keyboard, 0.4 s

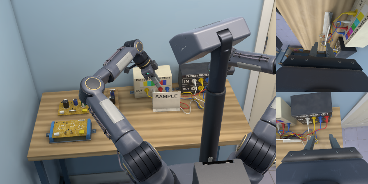R 334 977 1348, -4 85 52, 100 0 7, 50. L 54 976 1322, 48 88 1, -1 0 100, 28. Base. Camera 1165, -3 61 79, 100 4 0

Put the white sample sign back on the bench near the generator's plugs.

esc
